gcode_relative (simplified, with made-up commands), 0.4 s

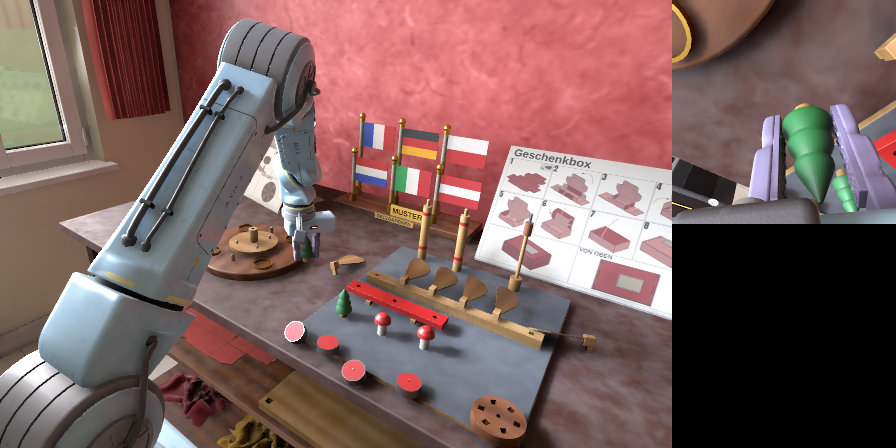R 572 192 74, 1 0 -100, 83 -56 1, 30. Base. Camera -16 -336 500, 74 54 -41, 60 -80 3

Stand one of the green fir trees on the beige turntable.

G91 G1 X14.6 Y86.5 Z16.3 A0.3 B0.1 C15.1 S0.4
